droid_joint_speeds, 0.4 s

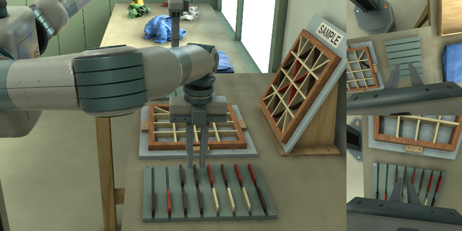R joints 112 43 -112 113 -78 78 -23, 553 -219 40, 0 0 -100, 100 -1 0, 18. L joints 121 61 -105 109 -72 96 -132, 530 371 156, 0 0 -100, 0 100 0, 30. Torso joints 599. Camera 455 -1127 602, 4 90 -43, 100 -4 0

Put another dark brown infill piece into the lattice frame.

[-0.01, 0.00, 0.00, 0.00, -0.01, -0.01, 0.00, 0.86, 0.00, 0.00, 0.00, 0.00, 0.00, 0.00, 0.00, 0.76, 0.000]
